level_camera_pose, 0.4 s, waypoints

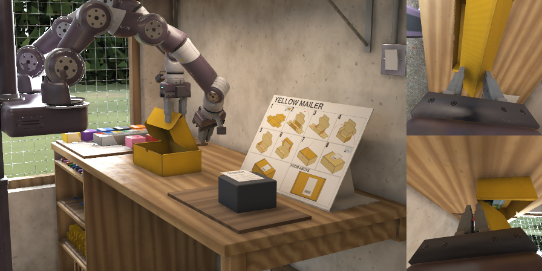R 2 343 1896, -18 77 61, -84 21 -51, 10. L -95 284 1931, -2 100 -1, 86 2 51, 43. Base. Camera 1316, 0 17 98, 100 0 0
R500586724482577561416521449010 L476571733498600499586502551043 B500500500

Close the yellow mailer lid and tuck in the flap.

R504597735478574564416519449000 L476572733498600499586502551042
